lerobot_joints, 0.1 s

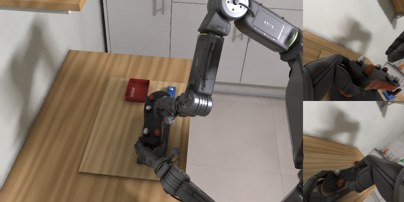R joints 126 3 -133 110 80 -78 152, 505 -65 206, 21 -4 -98, 65 -74 17, 16, tips 13 19 104, 13 59 105, 5 37 62, -8 34 56, -17 33 50. L joints 18 14 -33 93 62 -29 40, 532 -57 107, -1 -97 -26, -100 1 0, 63, tips 13 -2 104, 17 -79 106, 3 -76 105, -11 -74 102, -22 -71 93. Torso joints 715. Base. Camera 408 816 1118, 10 -72 -68, -99 -14 0
{"right_j1.pos": 125.5, "right_j2.pos": 3.0, "right_j3.pos": -133.4, "right_j4.pos": 110.4, "right_j5.pos": 80.0, "right_j6.pos": -77.7, "right_j7.pos": 151.8, "right_grip.pos": 20, "right_thumb_x.pos": 13.0, "right_thumb_y.pos": 19.2, "right_thumb_z.pos": 104.4, "right_index_x.pos": 12.6, "right_index_y.pos": 58.7, "right_index_z.pos": 105.1, "right_middle_x.pos": 5.2, "right_middle_y.pos": 36.7, "right_middle_z.pos": 62.4, "right_ring_x.pos": -8.1, "right_ring_y.pos": 33.6, "right_ring_z.pos": 55.9, "right_little_x.pos": -17.2, "right_little_y.pos": 32.9, "right_little_z.pos": 50.0, "left_j1.pos": 17.8, "left_j2.pos": 13.8, "left_j3.pos": -33.1, "left_j4.pos": 93.3, "left_j5.pos": 61.6, "left_j6.pos": -29.2, "left_j7.pos": 40.3, "left_grip.pos": 78, "left_thumb_x.pos": 13.0, "left_thumb_y.pos": -1.6, "left_thumb_z.pos": 104.5, "left_index_x.pos": 17.5, "left_index_y.pos": -78.8, "left_index_z.pos": 105.7, "left_middle_x.pos": 3.3, "left_middle_y.pos": -75.8, "left_middle_z.pos": 105.5, "left_ring_x.pos": -10.6, "left_ring_y.pos": -73.9, "left_ring_z.pos": 102.1, "left_little_x.pos": -22.3, "left_little_y.pos": -70.5, "left_little_z.pos": 92.9, "t1.pos": 714.6, "forward.pos": 0.0, "left.pos": 0.0, "turn_left.pos": 0.0}

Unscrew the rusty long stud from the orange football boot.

{"right_j1.pos": 124.6, "right_j2.pos": -0.1, "right_j3.pos": -134.2, "right_j4.pos": 102.7, "right_j5.pos": 91.2, "right_j6.pos": -78.9, "right_j7.pos": 152.1, "right_grip.pos": 20, "right_thumb_x.pos": 12.9, "right_thumb_y.pos": 19.5, "right_thumb_z.pos": 104.4, "right_index_x.pos": 12.5, "right_index_y.pos": 58.6, "right_index_z.pos": 105.5, "right_middle_x.pos": 4.8, "right_middle_y.pos": 36.7, "right_middle_z.pos": 62.7, "right_ring_x.pos": -7.9, "right_ring_y.pos": 33.7, "right_ring_z.pos": 56.0, "right_little_x.pos": -17.8, "right_little_y.pos": 32.9, "right_little_z.pos": 49.6, "left_j1.pos": 17.8, "left_j2.pos": 13.9, "left_j3.pos": -33.0, "left_j4.pos": 93.5, "left_j5.pos": 61.4, "left_j6.pos": -29.4, "left_j7.pos": 40.5, "left_grip.pos": 57, "left_thumb_x.pos": 13.5, "left_thumb_y.pos": -26.3, "left_thumb_z.pos": 102.9, "left_index_x.pos": 17.4, "left_index_y.pos": -66.9, "left_index_z.pos": 106.1, "left_middle_x.pos": 3.3, "left_middle_y.pos": -70.9, "left_middle_z.pos": 104.9, "left_ring_x.pos": -10.6, "left_ring_y.pos": -72.0, "left_ring_z.pos": 102.1, "left_little_x.pos": -23.4, "left_little_y.pos": -74.9, "left_little_z.pos": 91.5, "t1.pos": 713.8, "forward.pos": -0.2, "left.pos": -0.1, "turn_left.pos": 0.0}
